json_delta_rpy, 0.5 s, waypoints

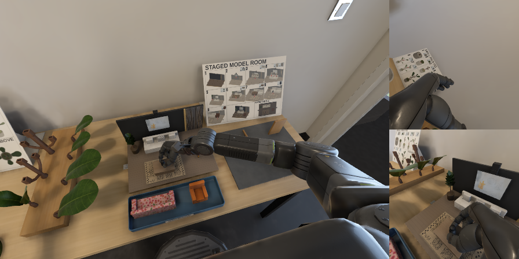R 415 18 51, -25 51 -82, 92 39 -3, 2, tips 16 38 124, 16 67 125, 6 44 68, -10 41 60, -21 41 54. L 249 485 377, 81 -57 13, -57 -82 -4, 96, tips 15 12 123, 21 -106 124, 4 -106 125, -13 -107 122, -28 -104 102. Base. Head -14 50. Camera 65 -18 664, 62 -16 -77, -25 -97 0

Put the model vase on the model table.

{"right": {"position": {"x": -0.9, "y": 0.0, "z": -8.2}, "grip": 0.00, "thumb": {"thumb_x": 0.1, "thumb_y": 2.4, "thumb_z": -0.9}, "index": {"index_x": 0.2, "index_y": -3.1, "index_z": -0.6}, "middle": {"middle_x": -0.1, "middle_y": 0.1, "middle_z": 0.3}, "ring": {"ring_x": -0.2, "ring_y": 0.4, "ring_z": -0.3}, "little": {"little_x": 0.3, "little_y": 0.2, "little_z": -0.6}}, "left": {"position": {"x": -0.4, "y": -0.2, "z": 0.2}}, "base": {"forward": 0.0, "left": 0.1, "turn_left": 0.0}}
